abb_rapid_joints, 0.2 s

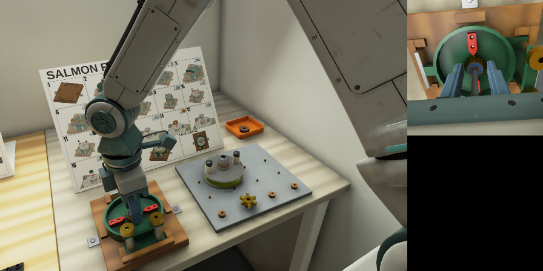R joints 1 40 30 114 -33 36 -38, 484 181 830, -1 0 -100, -100 1 1, 35. Torso joints 499. Base. Camera 53 256 1268, 74 -41 -53, -49 -87 -1
MoveAbsJ [0.7,39.7,30.0,113.6,-32.8,35.9,-38.3], vmax, fine, tool0;
g_MoveTo 34.9;
Set_torso [498.6];
Set_base [0.0,0.0,0.0];

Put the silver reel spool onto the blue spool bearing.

MoveAbsJ [1.8,37.9,31.5,113.5,-31.3,37.9,-39.4], vmax, fine, tool0;
